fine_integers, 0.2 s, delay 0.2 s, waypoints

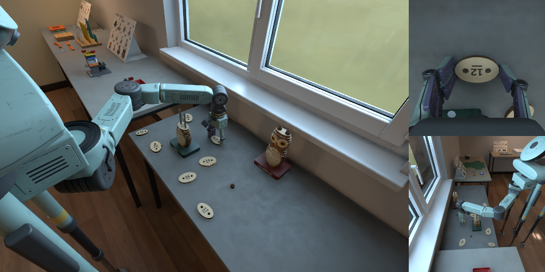R 786 30 16, 0 0 -100, -23 -97 0, 71. Base. Camera 186 -438 697, 55 51 -66, 68 -73 1
78602,3042,1641,-31198,3640,8,7124,0,0,0

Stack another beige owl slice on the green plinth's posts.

78606,3045,1660,-31200,3637,-21,6157,23,-51,4
